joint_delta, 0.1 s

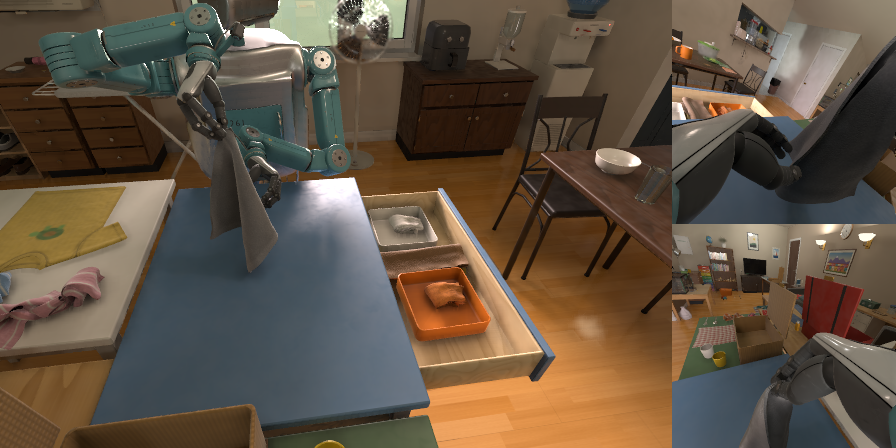R joints 124 27 -84 108 66 -104 140, 551 -91 487, 46 34 -82, 60 -80 0, 0, tips 13 39 124, 21 48 125, 4 48 126. L joints 45 3 -73 116 -37 -103 140, 491 -45 272, 76 -52 -38, -57 -82 0, 23, tips 15 -28 124, 21 -66 125, 4 -66 125. Torso joints 250. Base. Camera 1242 -78 785, -74 24 -63, 31 95 1

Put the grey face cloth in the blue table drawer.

Rt507539478i496475486m502486491 L510502500485512510512500t500500500i500500500m500499500 B500500500
